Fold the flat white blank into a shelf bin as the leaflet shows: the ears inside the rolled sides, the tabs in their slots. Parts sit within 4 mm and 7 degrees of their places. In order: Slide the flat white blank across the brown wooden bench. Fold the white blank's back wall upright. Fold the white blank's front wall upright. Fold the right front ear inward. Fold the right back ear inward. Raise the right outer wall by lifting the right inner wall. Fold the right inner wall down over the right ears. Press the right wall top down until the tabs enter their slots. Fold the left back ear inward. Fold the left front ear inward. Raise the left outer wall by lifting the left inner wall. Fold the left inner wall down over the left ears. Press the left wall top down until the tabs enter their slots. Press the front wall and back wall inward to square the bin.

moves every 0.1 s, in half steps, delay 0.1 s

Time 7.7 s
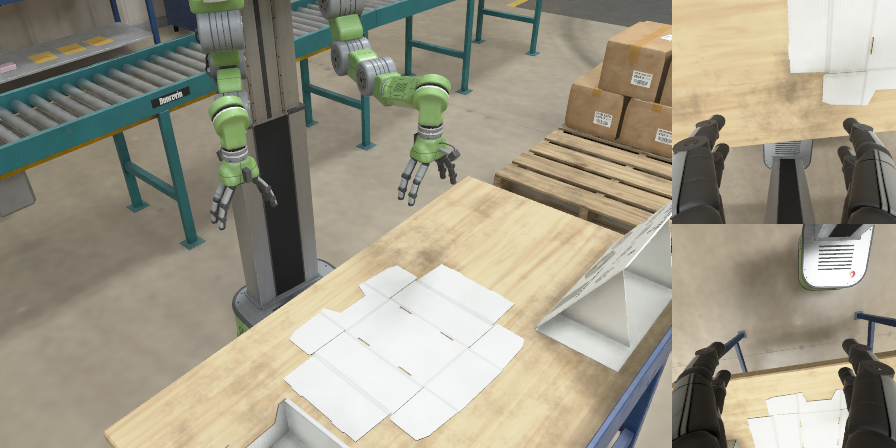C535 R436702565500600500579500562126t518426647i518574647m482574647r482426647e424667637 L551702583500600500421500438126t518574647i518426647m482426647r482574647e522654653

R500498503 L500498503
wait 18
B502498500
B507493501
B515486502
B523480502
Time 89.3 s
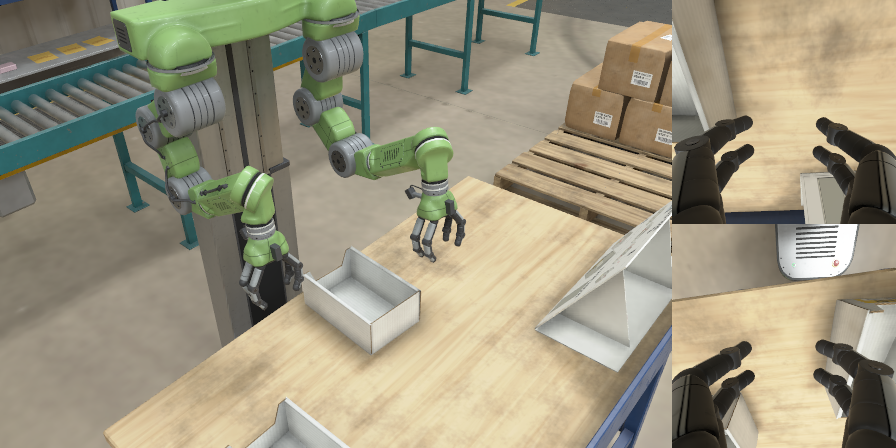C535 R458718506509599489576500564070t519457645i518543645m482543645r482456645e405686566 L553718541509599489576500565070t519543645i518457645m482457645r482543645e503688603

hold
hold
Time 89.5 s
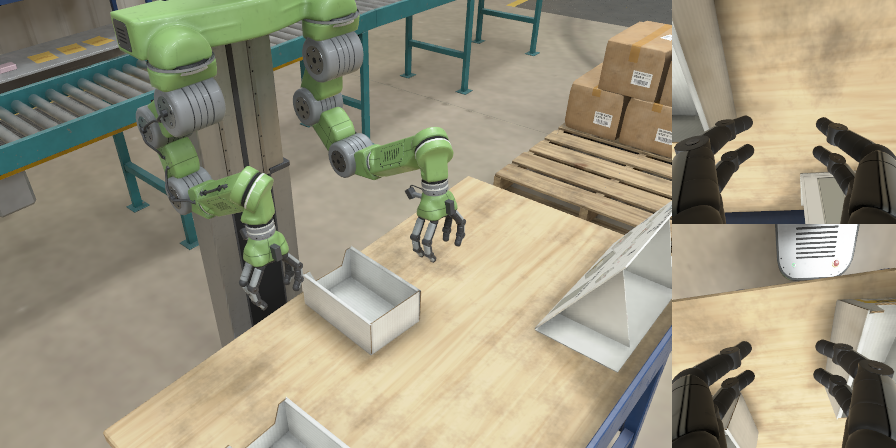C535 R458718506509599489576500564070t519457645i518543645m482543645r482456645e405686566 L553718541509599489576500565070t519543645i518457645m482457645r482543645e503688603

done
